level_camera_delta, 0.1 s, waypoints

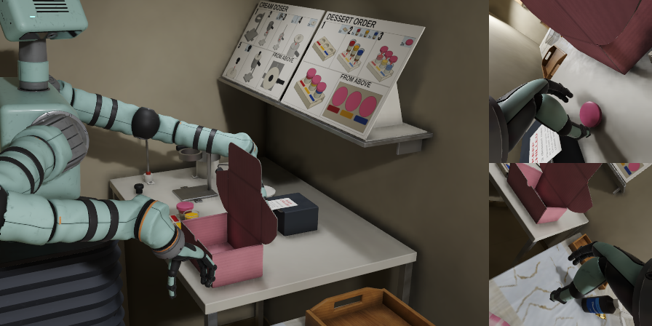R -104 629 1069, 0 100 0, 78 0 63, 64, tips 12 1 105, 18 77 105, 3 77 105. L 47 713 1590, 11 99 5, -44 0 90, 62, tips 13 -2 104, 18 -77 106, 3 -77 105. Base. Camera 765, 0 33 94, 100 -1 0

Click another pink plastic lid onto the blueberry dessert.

R501501500501500501499t500501500i500500500m500500500 L500508498500500500501t500499500i500500500m500499500 B500500500
